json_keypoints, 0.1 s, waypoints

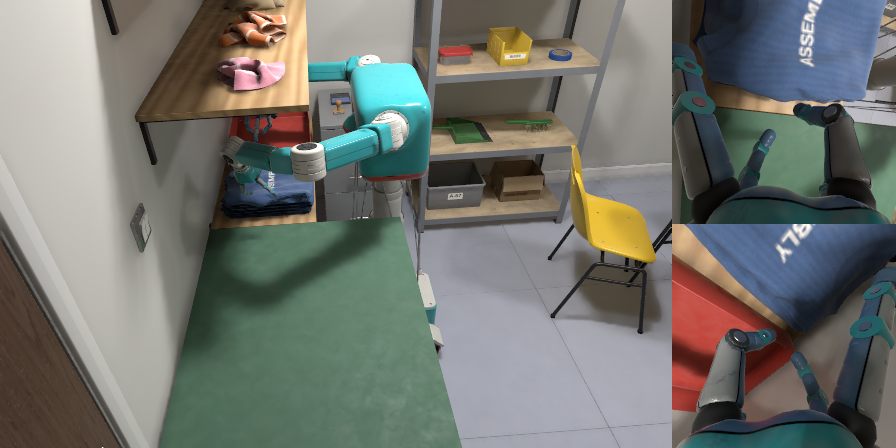R 501 -95 221, 20 1 -98, 98 0 20, 28, tips 0 -21 123, 96 0 109, 0 21 123, -96 0 109. L 494 217 169, -12 -43 -90, -53 -74 42, 33, tips 0 23 123, 96 0 108, 0 -23 123, -93 0 111. Base. Camera 230 1699 1112, -1 -80 -61, -100 4 -4
{"right": {"points": [477.0, -95.8, 338.5, 477.5, -95.2, 216.1, 524.7, -95.2, 225.8], "thumb": [0.0, -20.8, 123.3], "index": [96.3, 0.0, 108.5], "middle": [0.0, 20.9, 123.4], "ring": [-96.2, 0.0, 108.6]}, "left": {"points": [508.7, 268.4, 276.2, 480.6, 197.8, 179.7, 508.3, 236.5, 157.6], "thumb": [0.0, 22.8, 123.3], "index": [96.5, 0.0, 108.3], "middle": [0.0, -23.1, 123.3], "ring": [-93.4, 0.0, 111.1]}, "base": [0.0, 0.0, 0.000]}

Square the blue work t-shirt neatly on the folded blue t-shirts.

{"right": {"points": [476.3, -96.0, 337.9, 477.5, -95.2, 215.6, 524.5, -95.2, 225.5], "thumb": [0.0, -22.2, 123.9], "index": [96.6, 0.0, 108.4], "middle": [0.0, 20.8, 123.4], "ring": [-96.6, 0.0, 108.1]}, "left": {"points": [480.1, 240.2, 293.7, 456.2, 187.7, 185.2, 489.5, 226.0, 172.0], "thumb": [0.0, 23.1, 123.0], "index": [96.5, 0.0, 108.2], "middle": [0.0, -22.6, 123.5], "ring": [-96.1, 0.0, 108.4]}, "base": [-0.3, 0.0, 0.000]}
